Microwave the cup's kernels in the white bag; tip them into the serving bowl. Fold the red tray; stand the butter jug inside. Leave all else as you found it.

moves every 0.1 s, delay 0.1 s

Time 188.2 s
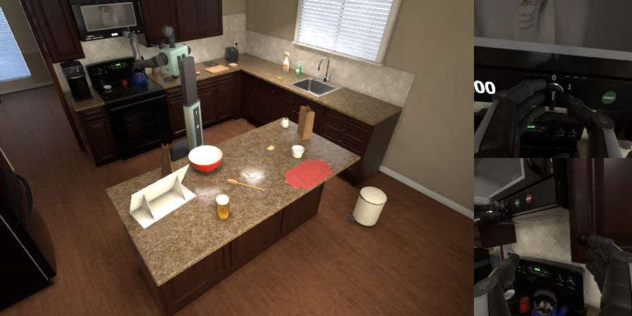C536 R239719999411474537538500593105t500437645i523561647m500561646r477561646e308795999 L166684999439500580580500561023t500521645i523481646m500480647r477481647e227742999

Lm500499500r500506500
Lt500500499i500505500r500506500
Li500505500r500506500
Lt500501500i500505500r500506500
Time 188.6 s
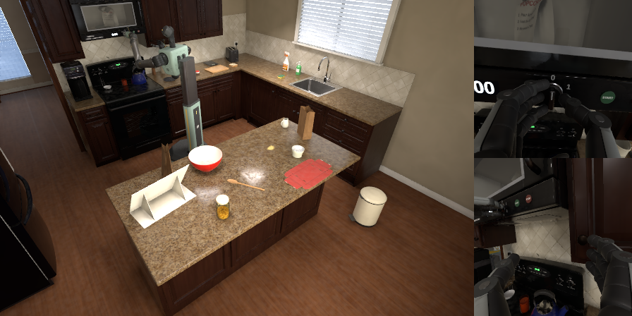C536 R239719999411474537538500593105t500437645i523561647m500561646r477561646e308795999 L166684999439500580580500561022t500518645i523486647m500479647r477488647e227742999

Li500505500r500506500
Li500505500r500506500
Lt500497499i500501500m500502500r500501499
Lt500494497i500501498m500503499r500501498
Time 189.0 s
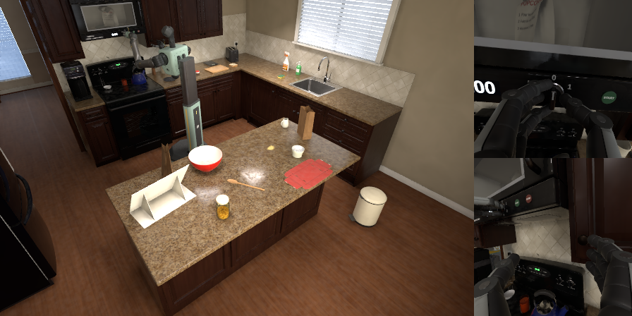C536 R239719999411474537538500593105t500437645i523561647m500561646r477561646e308795999 L166684999439500580580499561021t500518645i523490647m500479647r477493646e227742999

L501499499t500494498r500500499
Lt500494498i500503498m500504499r500501499
Lr500502499
hold
Li500503500
L501499500494500508500t500498500
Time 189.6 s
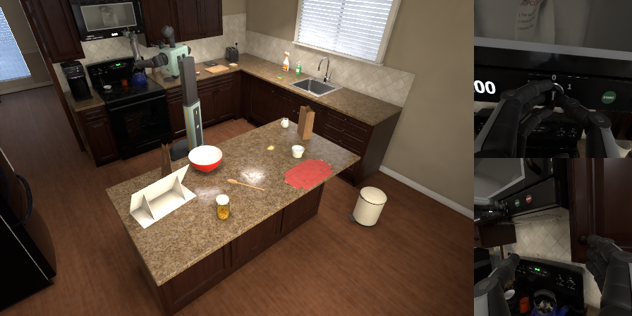C536 R239719999411474537538500593105t500437645i523561647m500561646r477561646e308795999 L166684999440500580580499560016t500514643i523491646m500481646r477494646e227742999

L502499500483500522500e485485485
L502499501475500532500
L501498501473500535500i500504498
L502498501473500535500i500503499
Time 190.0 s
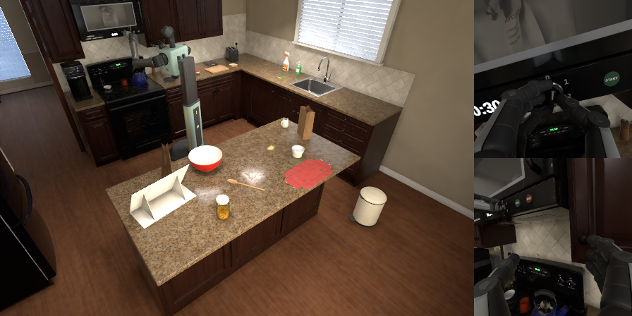C536 R239719999411474537538500593105t500437645i523561647m500561646r477561646e308795999 L166684999439500579575534557015t500513643i523490647m500480646r477494646e222737999

L502498501473500535500e486472482
L502499502472501535500
L502498502472501535500
L503499502472501535500e493469487
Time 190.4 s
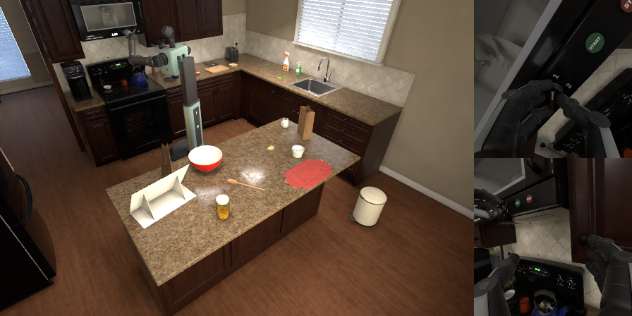C536 R239719999411474537538500593105t500437645i523561647m500561646r477561646e308795999 L166684999439500579536589528015t500514643i523491647m500481646r477495645e216726999

L503499503473500535500
L503499503473500535500
L503499503472501535500
L503499503472501535500e501468492
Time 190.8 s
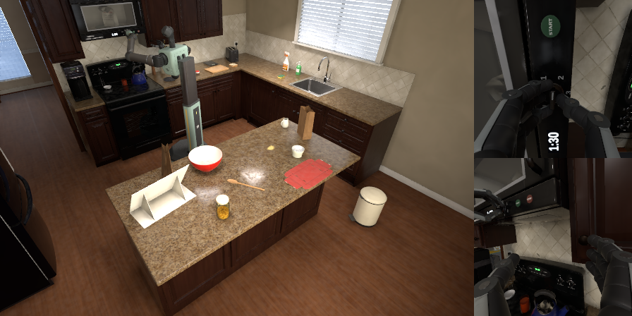C536 R239719999411474537538500593105t500437645i523561647m500561646r477561646e308795999 L166684999439500579486598489015t500514643i523491647m500481646r477495645e213714999

L504500503472501535500
L504500503478501528500
L503500504490501513500
hold
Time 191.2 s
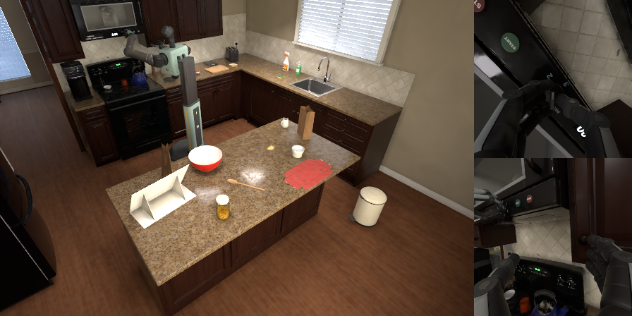C536 R239719999411474537538500593105t500437645i523561647m500561646r477561646e308795999 L166683999439500579447574459015t500514644i523491646m500481646r477495645e213702998

hold
hold
L501500501500500500500
hold
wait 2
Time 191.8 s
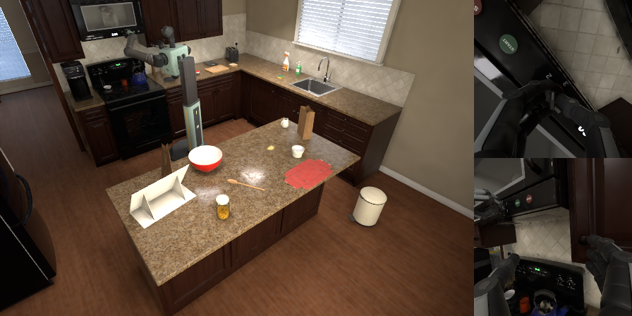C536 R239719999411474537538500593105t500437645i523561647m500561646r477561646e308795999 L166683999439500579446573458015t500514644i523491646m500481646r477495645e213702998

hold
Lt500501500i500498500m500501500r500496501
Lt500505501i500493500r500489501
Lt500506501i500491500m500500501r500488501
Lt500507502i500492500r500488501
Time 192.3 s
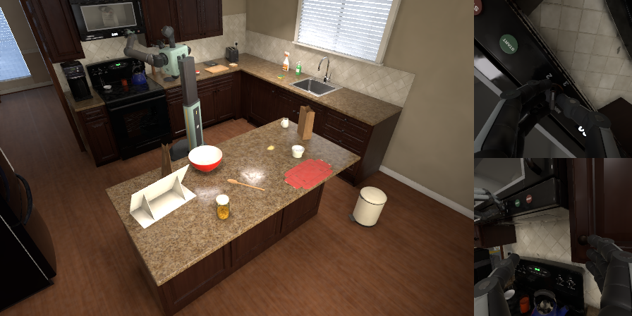C536 R239719999411474537538500593105t500437645i523561647m500561646r477561646e308795999 L166683999439500579446573458016t500515644i523488646m500482646r477489646e213702998

Lt500507501r500494500
L501499500t500505501
hold
Lt500501500
Lt500499500
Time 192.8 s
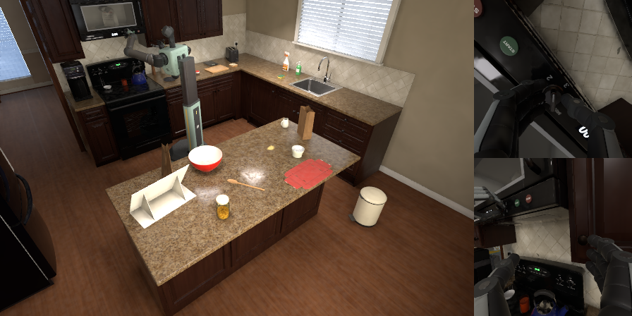C536 R239719999411474537538500593105t500437645i523561647m500561646r477561646e308795999 L166684999439500579446573459022t500521645i523482646m500481647r477481646e213702998

Lt500498499i500501500m500502499
Lt500495499i500502500m500504499r500502500
hold
L500499498t500498500m500503500r500501500
Lt500498500
L500499498500500501500i500501500m500504499r500501500
hold
L500499498500500500500
L501499498t500499500m500503499
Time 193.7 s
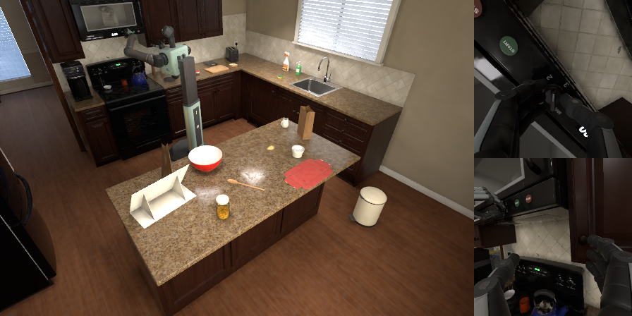C536 R239719999411474537538500593105t500437645i523561647m500561646r477561646e308795999 L166684999439500579446573458020t500519645i523484646m500481647r477483646e213702998

L509499492t500500499r500499500
L518500485t500501500i500499500
L517499486i500498500m500499500r500498500
Lm500498500
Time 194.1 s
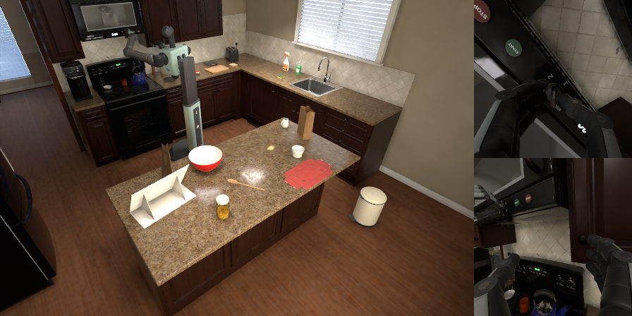C536 R239720999411474537538500593105t500437645i523561647m500561646r477561646e308795999 L169684999439500579446573458018t500519644i523484646m500484646r477483646e212702995

Li500498500
hold
hold
hold
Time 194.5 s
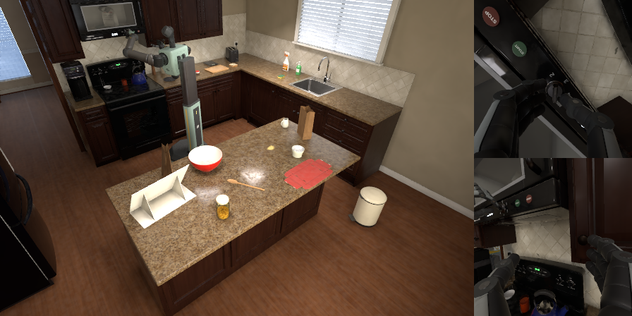C536 R239719999411474537538500593105t500437645i523561647m500561646r477561646e308795999 L171684999439500579446573458020t500520645i523482646m500482646r477482646e212702994

L507499502508501489500t500498500i500503500m500502500r500502500
L513499505516501479500t500496500i500505500m500504500r500504500e500515513
L514499508518500476500m500504500e502518516
L514498509518500477500t500496500i500505500m500505500r500504500e503519516
